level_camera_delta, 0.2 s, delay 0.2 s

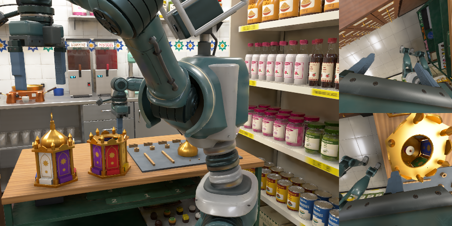R -224 332 1312, -3 100 1, -41 -2 91, 0. L -274 55 656, 0 100 0, 31 0 95, 110. Base. Camera 538, 0 19 98, 100 1 0

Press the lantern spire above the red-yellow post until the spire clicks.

R500493501499500497500 L498499503500500500500 B500500500
